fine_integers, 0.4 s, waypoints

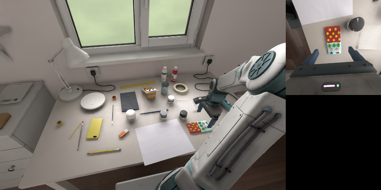R 371 -290 845, 0 0 -100, 100 -2 0, 100. Base. Head -11 42. Camera 6 134 1421, 72 -14 -67, -20 -98 0
37051,-28962,84540,22393,22031,-49,10045,0,0,0,-1967,7396

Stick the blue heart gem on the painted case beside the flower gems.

37306,-27572,85929,22406,22015,5,10048,3,-4,2,-1972,7398
